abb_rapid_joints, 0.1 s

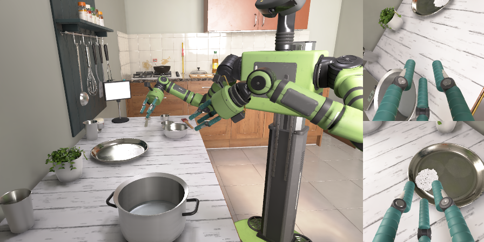R joints -30 35 79 96 -83 94 -86, 267 -569 169, 80 29 -53, 52 -76 37, 30. L joints 66 27 -60 113 -103 60 -8, 448 -98 256, 15 -79 -59, -99 -12 -9, 30. Torso joints 687. Camera 1009 345 475, -71 -64 -29, -67 74 -2
T_ROB_R: MoveAbsJ [-30.3,35.1,78.7,95.8,-82.8,93.6,-86.1], vmax, fine, tool0;
T_ROB_R: g_MoveTo 30.1;
T_ROB_L: MoveAbsJ [65.7,26.9,-60.2,113.3,-102.6,60.4,-8.2], vmax, fine, tool0;
T_ROB_L: g_MoveTo 30.0;
Set_torso [686.7];

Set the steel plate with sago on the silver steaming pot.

T_ROB_R: MoveAbsJ [-30.2,40.5,76.4,85.6,-86.2,92.7,-97.6], vmax, fine, tool0;
T_ROB_L: MoveAbsJ [62.8,18.2,-66.8,110.8,-117.6,59.9,5.8], vmax, fine, tool0;
T_ROB_L: g_MoveTo 29.4;
